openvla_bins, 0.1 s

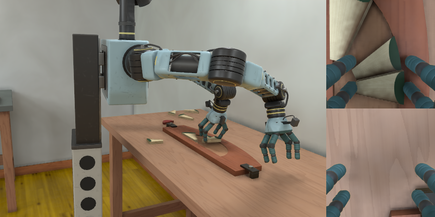R 397 163 1023, 10 99 -8, -92 7 -38, 80, tips 19 -48 131, 19 48 131, -19 48 131, -19 -48 131. L 208 116 1335, -18 84 52, 90 -7 43, 56, tips 19 36 131, 19 -36 131, -19 -37 131, -19 36 131. Base. Camera 453, 3 -97 -22

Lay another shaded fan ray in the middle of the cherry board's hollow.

128 128 128 128 128 128 181 128 128 128 128 128 128 128 128 128 128 128 128 128 129 128 128 128 128 129 128 128 128 128 128 128 128 128 128 128 128 128 128 128 128
